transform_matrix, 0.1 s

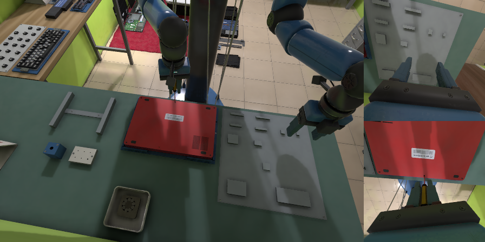R 345 -73 104, 0 0 -100, 26 -96 0, 18. L 473 337 136, 0 1 -100, 0 100 1, 63. Base. Camera 789 14 633, -51 -7 -86, -16 99 2
right matrix: 0.964 0.264 -0.001 0.345 0.264 -0.964 0.004 -0.073 0.000 -0.004 -1.000 0.104; gripper: 0.018
left matrix: -1.000 0.002 0.004 0.473 0.002 1.000 0.005 0.337 -0.004 0.005 -1.000 0.136; gripper: 0.063
base: 0.000 0.000 0.000

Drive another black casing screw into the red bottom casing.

right matrix: 0.964 0.264 -0.001 0.345 0.264 -0.964 0.004 -0.073 0.000 -0.004 -1.000 0.106; gripper: 0.000
